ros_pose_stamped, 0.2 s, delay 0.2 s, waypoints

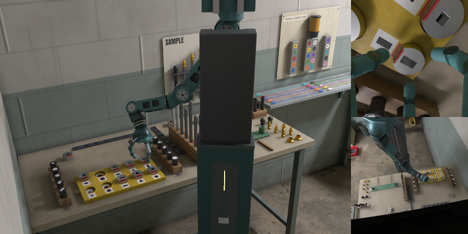R 56 395 54, 1 0 -100, 80 60 1, 66, tips 0 -41 152, 37 21 152, -36 21 153. Base. Camera -1503 17 990, 90 12 -42, 12 -99 -3
pose: {position: {x: 0.0558, y: 0.3954, z: 0.0540}, orientation: {x: 0.448, y: 0.894, z: 0.004, w: 0.005}}
gripper: {position: 0.0665}
thumb: {thumb_x: 0.0000, thumb_y: -0.0405, thumb_z: 0.1522}
index: {index_x: 0.0371, index_y: 0.0214, index_z: 0.1520}
middle: {middle_x: -0.0357, middle_y: 0.0206, middle_z: 0.1526}
base: {forward: 0.0000, left: 0.0000, turn_left: 0.000}

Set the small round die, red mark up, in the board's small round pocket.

pose: {position: {x: 0.1207, y: 0.4242, z: 0.0918}, orientation: {x: 0.391, y: 0.919, z: 0.049, w: -0.002}}
gripper: {position: 0.0725}
thumb: {thumb_x: 0.0000, thumb_y: -0.0440, thumb_z: 0.1522}
index: {index_x: 0.0381, index_y: 0.0224, index_z: 0.1520}
middle: {middle_x: -0.0382, middle_y: 0.0223, middle_z: 0.1524}
base: {forward: 0.0001, left: 0.0000, turn_left: 0.000}
